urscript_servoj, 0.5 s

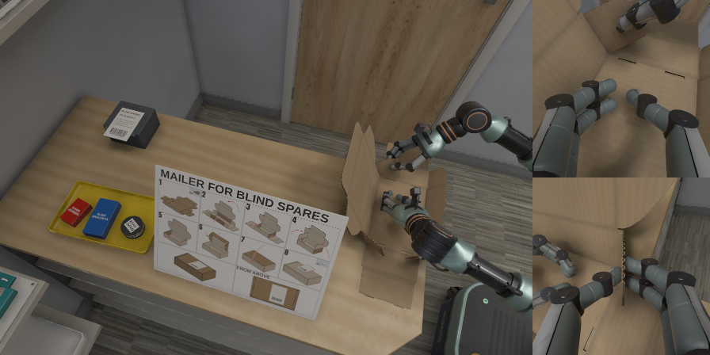R joints 35 -2 72 30 -69 61, 720 -103 52, 57 50 -65, 53 -83 -16, 0, tips 0 -6 143, 12 10 144, -12 9 145. L joints 37 -10 60 39 -70 24, 682 -15 24, 37 -72 -59, -90 -43 -3, 9, tips 0 14 145, 12 -13 146, -12 -12 145. Torso joints 653. Base. Camera 806 590 905, 22 -49 -84, -90 -43 1
servoj([0.6151, -0.0410, 1.2571, 0.5157, -1.2051, 1.0701]) # right
rq_move(255) # right
set_thumb([0.000, -0.006, 0.143]) # right
set_index([0.012, 0.010, 0.144]) # right
set_middle([-0.012, 0.009, 0.145]) # right
servoj([0.6455, -0.1710, 1.0555, 0.6762, -1.2256, 0.4232]) # left
rq_move(236) # left
set_thumb([0.000, 0.014, 0.145]) # left
set_index([0.012, -0.013, 0.146]) # left
set_middle([-0.012, -0.012, 0.145]) # left
set_torso([0.653])
set_base([0.000, 0.000, 0.0000])

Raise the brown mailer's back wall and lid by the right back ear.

servoj([0.4701, -0.0554, 1.3875, 0.4844, -1.0963, 0.9047]) # right
set_thumb([0.000, 0.011, 0.134]) # right
set_index([0.012, -0.002, 0.140]) # right
set_middle([-0.012, -0.006, 0.138]) # right
servoj([0.6608, -0.1648, 0.9584, 0.6795, -1.1969, 0.4018]) # left
rq_move(207) # left
set_thumb([0.000, 0.015, 0.146]) # left
set_middle([-0.012, -0.040, 0.153]) # left
set_torso([0.651])
set_base([0.000, 0.000, -0.0001])
